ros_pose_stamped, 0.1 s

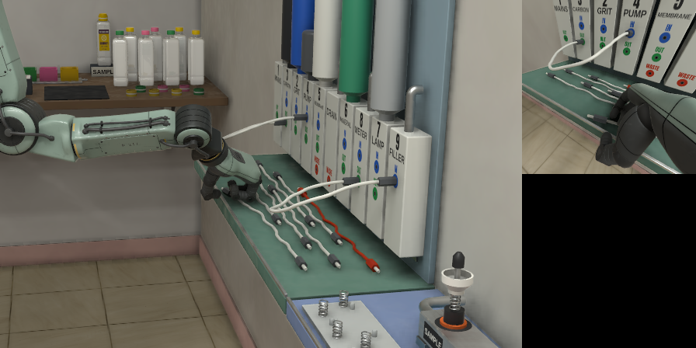R 604 14 0, -6 47 -88, 99 13 0, 20, tips 22 29 129, 23 83 131, 8 53 89, -14 48 79. Camera 163 -1747 552, 27 93 -26, 96 -28 2
pose: {position: {x: 0.6045, y: 0.0142, z: -0.0001}, orientation: {x: -0.639, y: -0.730, z: -0.163, w: 0.184}}
gripper: {position: 0.0198}
thumb: {thumb_x: 0.0225, thumb_y: 0.0291, thumb_z: 0.1286}
index: {index_x: 0.0228, index_y: 0.0834, index_z: 0.1305}
middle: {middle_x: 0.0083, middle_y: 0.0526, middle_z: 0.0891}
ring: {ring_x: -0.0135, ring_y: 0.0480, ring_z: 0.0794}

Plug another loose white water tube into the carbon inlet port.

pose: {position: {x: 0.6035, y: 0.0147, z: -0.0017}, orientation: {x: -0.639, y: -0.729, z: -0.162, w: 0.183}}
gripper: {position: 0.0145}
thumb: {thumb_x: 0.0225, thumb_y: 0.0331, thumb_z: 0.1286}
index: {index_x: 0.0233, index_y: 0.0789, index_z: 0.1305}
middle: {middle_x: 0.0083, middle_y: 0.0526, middle_z: 0.0892}
ring: {ring_x: -0.0136, ring_y: 0.0483, ring_z: 0.0791}
